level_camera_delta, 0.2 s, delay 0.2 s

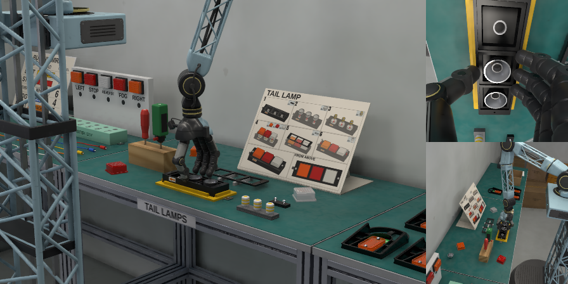R -61 610 2116, 2 100 2, 69 -3 73, 51, tips 0 -38 176, 30 35 178, 0 36 178, -30 35 178. Camera 669, 0 24 97, 100 0 0

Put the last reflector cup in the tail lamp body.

R505481518500500500506t500497500i500504501m500503500r500504501
